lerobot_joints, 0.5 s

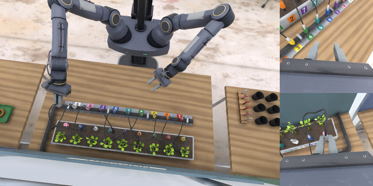R joints 30 34 34 76 -62 39 32, 676 -374 1088, 66 -14 -74, -20 -98 1, 10. L joints 44 32 50 118 -12 18 -49, 476 113 990, 38 -60 -70, -80 -59 8, 40. Torso joints 542. Base. Camera 891 38 1957, -35 1 -94, -10 99 5
{"right_j1.pos": 30.5, "right_j2.pos": 34.5, "right_j3.pos": 33.9, "right_j4.pos": 75.9, "right_j5.pos": -61.6, "right_j6.pos": 38.6, "right_j7.pos": 32.1, "right_grip.pos": 9, "left_j1.pos": 43.9, "left_j2.pos": 32.3, "left_j3.pos": 49.7, "left_j4.pos": 117.6, "left_j5.pos": -11.9, "left_j6.pos": 17.9, "left_j7.pos": -48.9, "left_grip.pos": 36, "t1.pos": 541.7, "forward.pos": 0.0, "left.pos": 0.0, "turn_left.pos": 0.0}

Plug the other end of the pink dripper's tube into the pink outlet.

{"right_j1.pos": 23.1, "right_j2.pos": 47.5, "right_j3.pos": 24.0, "right_j4.pos": 68.3, "right_j5.pos": -75.3, "right_j6.pos": 32.3, "right_j7.pos": 49.0, "right_grip.pos": 0, "left_j1.pos": 81.5, "left_j2.pos": 32.2, "left_j3.pos": 70.8, "left_j4.pos": 111.4, "left_j5.pos": -7.2, "left_j6.pos": 42.6, "left_j7.pos": -75.0, "left_grip.pos": 39, "t1.pos": 541.7, "forward.pos": 0.0, "left.pos": -0.1, "turn_left.pos": 0.0}
